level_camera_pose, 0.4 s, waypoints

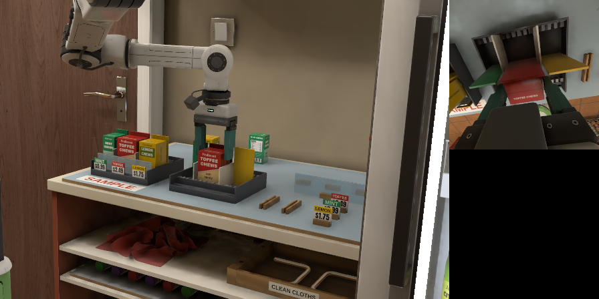R -13 331 1435, 0 100 0, 87 0 -49, 69. Base. Camera 436, 1 22 98, 100 -4 0
R497583609500600500587500451069 B500500500

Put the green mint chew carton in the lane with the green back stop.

R497582609500600500587500451076
